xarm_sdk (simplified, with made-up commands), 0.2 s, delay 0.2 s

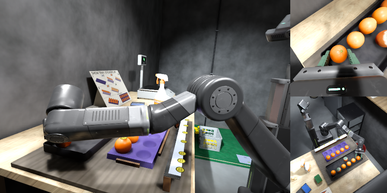R 253 -766 52, -39 -55 -74, -82 58 0, 56. Base. Camera 628 -317 319, -91 -36 -19, -37 93 5
arm.set_servo_cartesian([253.4, -765.7, 51.5, -179.9, -42.1, -125.3])
arm.set_gripper_position(429)
base.move(0.0, 0.0, 0.0)

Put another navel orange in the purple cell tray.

arm.set_servo_cartesian([252.4, -759.1, 101.8, -179.8, -42.2, -125.4])
arm.set_gripper_position(405)
base.move(-0.1, -0.1, 0.0)
